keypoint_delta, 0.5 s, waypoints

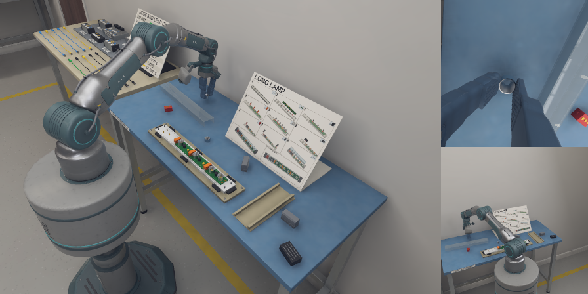R -75 815 1386, -8 99 -8, -77 -11 -63, 24. Base. Camera 853, 1 64 77, 100 -1 0

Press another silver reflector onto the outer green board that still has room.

R479464311483498485518503514 B500500500
